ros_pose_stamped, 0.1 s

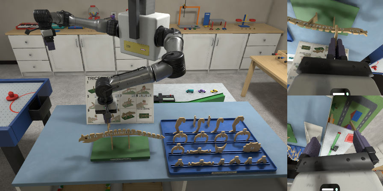R 463 -388 420, 0 0 -100, -40 -91 0, 94. L 613 211 215, -1 0 -100, 62 -78 -1, 5. Base. Camera 1126 765 813, -70 -47 -53, -56 83 0
right_pose: {position: {x: 0.4628, y: -0.3882, z: 0.4197}, orientation: {x: -0.978, y: 0.207, z: -0.001, w: 0.001}}
right_gripper: {position: 0.0940}
left_pose: {position: {x: 0.6130, y: 0.2115, z: 0.2155}, orientation: {x: -0.944, y: -0.330, z: 0.003, w: 0.003}}
left_gripper: {position: 0.0050}
base: {forward: 0.0000, left: 0.0000, turn_left: 0.000}

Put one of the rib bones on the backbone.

right_pose: {position: {x: 0.4628, y: -0.3880, z: 0.4197}, orientation: {x: -0.978, y: 0.207, z: -0.001, w: 0.001}}
left_pose: {position: {x: 0.6144, y: 0.2089, z: 0.1914}, orientation: {x: -0.945, y: -0.327, z: 0.002, w: 0.002}}
left_gripper: {position: 0.0000}
base: {forward: 0.0001, left: -0.0001, turn_left: 0.000}
